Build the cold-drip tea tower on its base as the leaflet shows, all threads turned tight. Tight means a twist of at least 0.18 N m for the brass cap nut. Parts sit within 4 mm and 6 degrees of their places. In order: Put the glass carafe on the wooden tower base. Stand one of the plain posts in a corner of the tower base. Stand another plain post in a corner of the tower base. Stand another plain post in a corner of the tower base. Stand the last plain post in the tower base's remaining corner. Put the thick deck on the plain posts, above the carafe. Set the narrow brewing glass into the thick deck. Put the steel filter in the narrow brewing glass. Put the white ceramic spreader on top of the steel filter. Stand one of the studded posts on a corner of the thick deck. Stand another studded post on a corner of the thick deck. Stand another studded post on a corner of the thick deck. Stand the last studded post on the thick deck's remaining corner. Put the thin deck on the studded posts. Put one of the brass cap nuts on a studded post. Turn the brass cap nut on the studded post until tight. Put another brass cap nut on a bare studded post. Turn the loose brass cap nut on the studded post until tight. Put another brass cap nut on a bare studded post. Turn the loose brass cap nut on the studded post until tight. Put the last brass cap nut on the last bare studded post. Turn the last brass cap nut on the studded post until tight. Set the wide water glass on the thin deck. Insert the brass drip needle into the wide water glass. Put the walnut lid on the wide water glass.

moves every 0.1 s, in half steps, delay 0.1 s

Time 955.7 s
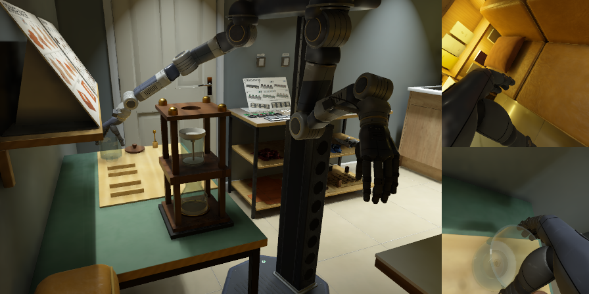C519 R370615596500600500401500515096t515484621i521610622m504604625r488605621l472603603e461522606 L584579408500600500521500598096t515512623i521394624m504394625r487393622l472396602e573566496

Ri500501500m500495500r500494500l501500500
Rt500499500m500494500r500494500l500502499
Rt500503501i500497501m500499500r499500500l500498501
Rt500512503i500493502m500497500r500502500
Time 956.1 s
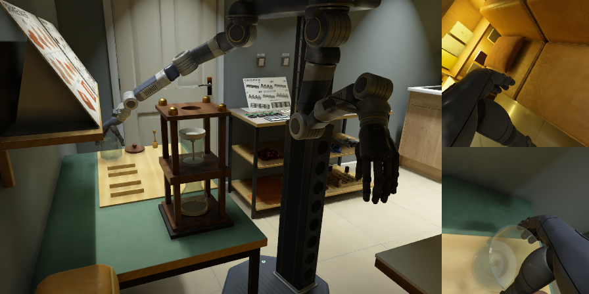C519 R370615596500600500401500515096t515483620i521611622m504600625r488597621l472602603e461522606 L584579408500600500521500598096t515512623i521394624m504394625r487393622l472396602e573566496

Rt500520504i499489503m500495501
Rt500520504i499489503m500492501
Ri499490503m500490501
Ri500490503r500499500
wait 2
R502478500e495480510
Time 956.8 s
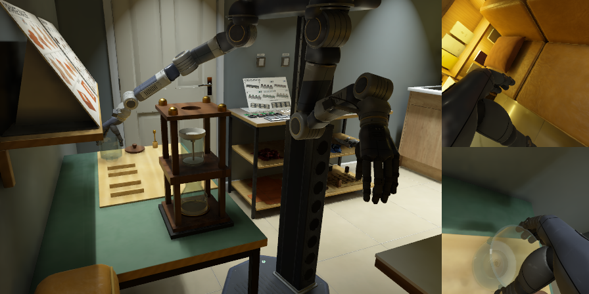C519 R370615596500600500401500515096t515490623i522606623m504600625r488599621l472600605e461522606 L584579408500600500521500598096t515512623i521394624m504394625r487393622l472396602e573566496

R504456498500498500500e496460526
R513436489500494500500
R532426475500488500500
R550426458500478500500
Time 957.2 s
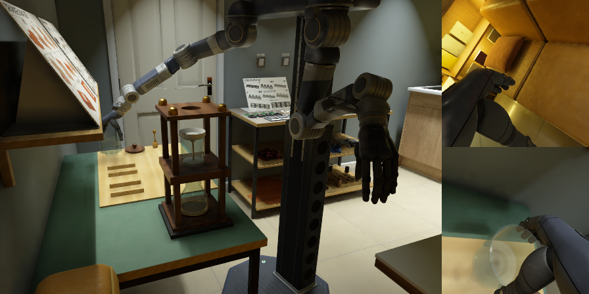C519 R372606594500600500401500512096t515491623i522606623m504601626r488599621l472600605e461515612 L583579408500600500521500598096t515512623i521394624m504394625r487393622l472396602e573566496

R565432446500472500500e525444552
R570434440498470500500e524446544
R570436438498468500500t499514502i499487504m500488500e523448536
R570438438500468498500e518450526
